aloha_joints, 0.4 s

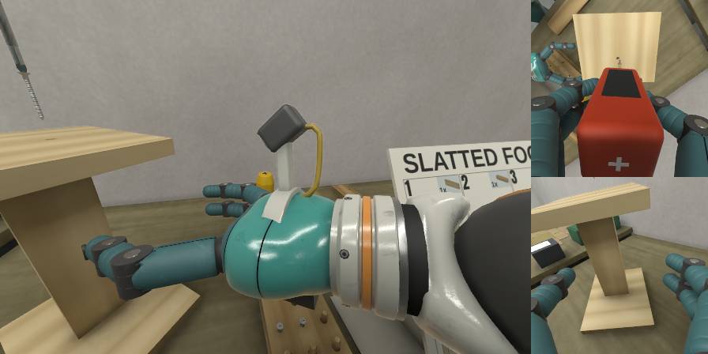R joints 36 39 -55 131 12 -31 130, 354 87 962, 43 88 -18, 88 -46 -14, 94, tips 0 -56 146, 12 56 147, -12 55 147. L joints 152 70 -116 93 -45 97 100, 406 226 1243, -3 1 -100, 54 84 0, 35, tips 0 26 144, 12 -26 146, -12 -26 146. Torso joints 477. Base. Head 0 22. Camera 201 0 1067, 93 0 -38, 0 -100 0
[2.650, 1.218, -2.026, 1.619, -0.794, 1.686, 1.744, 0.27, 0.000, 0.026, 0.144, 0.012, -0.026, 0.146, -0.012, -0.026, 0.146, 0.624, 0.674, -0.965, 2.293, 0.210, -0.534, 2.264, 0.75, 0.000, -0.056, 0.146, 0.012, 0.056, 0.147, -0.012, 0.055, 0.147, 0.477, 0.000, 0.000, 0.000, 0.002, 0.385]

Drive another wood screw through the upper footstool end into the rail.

[2.646, 1.212, -2.025, 1.615, -0.794, 1.686, 1.742, 0.16, 0.000, -0.018, 0.119, 0.012, 0.013, 0.126, -0.012, 0.012, 0.128, 0.374, 0.402, -1.002, 2.001, -0.152, -0.218, 2.102, 0.76, 0.000, -0.057, 0.145, 0.012, 0.056, 0.147, -0.012, 0.055, 0.147, 0.477, 0.000, 0.000, 0.000, 0.003, 0.385]
